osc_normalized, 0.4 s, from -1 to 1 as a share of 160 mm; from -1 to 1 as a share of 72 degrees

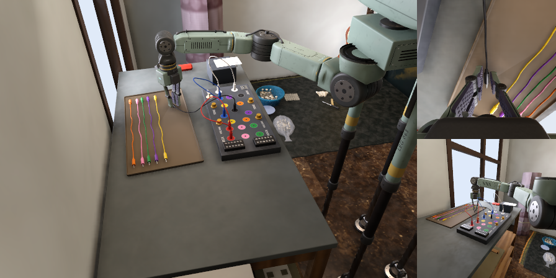R 773 -341 32, 0 0 -100, 86 50 0, 15. Base. Camera 782 781 728, -10 -77 -63, -98 17 -5

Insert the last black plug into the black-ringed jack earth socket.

[0.005, -0.004, -0.064, 0.000, 0.000, 0.000, 0.75, 0.000, 0.000, 0.000]
